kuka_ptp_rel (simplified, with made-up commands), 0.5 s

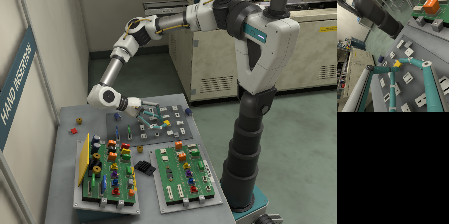R joints 69 44 -99 79 -65 104 -138, 310 -192 49, -81 10 -57, 57 -7 -82, 37, tips 0 17 188, 25 14 199, -25 14 199. Torso joints 429. Base. Camera 758 748 892, -35 -71 -61, -89 45 -1

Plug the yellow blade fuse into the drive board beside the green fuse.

PTP_REL {A1 -1.35, A2 0.08, A3 -0.14, A4 0.01, A5 -0.59, A6 -1.32, A7 -0.22}
GRIP(37.2)
